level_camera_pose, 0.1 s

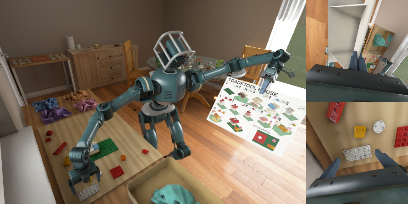R -295 770 507, 0 100 0, 79 0 61, 106. L 615 398 833, -37 87 -34, -64 -50 -59, 3. Base. Camera 828, 2 50 87, 100 -3 0
R426693377500600500579500561106 L654600458463587466436450441003 B500500500

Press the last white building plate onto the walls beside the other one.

L654599458463586466436450442000
